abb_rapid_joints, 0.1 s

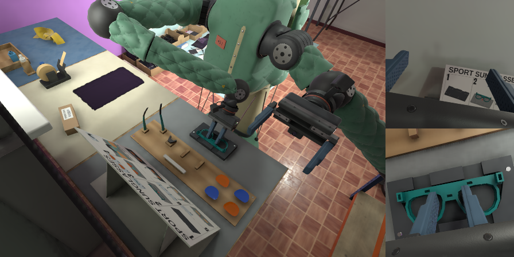R joints 103 -4 -107 126 64 -87 -51, 457 228 26, 52 4 -85, 9 -100 1, 33. L joints 6 69 27 139 42 -62 -138, 625 496 394, 100 2 -9, 2 -100 0, 110. Torso joints 463. Camera 922 553 719, -48 -45 -75, -73 69 5
T_ROB_R: MoveAbsJ [103.4,-3.6,-107.2,126.1,64.3,-86.5,-51.4], vmax, fine, tool0;
T_ROB_R: g_MoveTo 33.0;
T_ROB_L: MoveAbsJ [6.1,68.8,26.9,138.6,41.9,-62.2,-137.8], vmax, fine, tool0;
T_ROB_L: g_MoveTo 110.0;
Set_torso [463.1];

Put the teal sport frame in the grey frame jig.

T_ROB_R: MoveAbsJ [104.5,-3.2,-105.6,126.2,66.1,-86.9,-52.2], vmax, fine, tool0;
T_ROB_R: g_MoveTo 61.8;
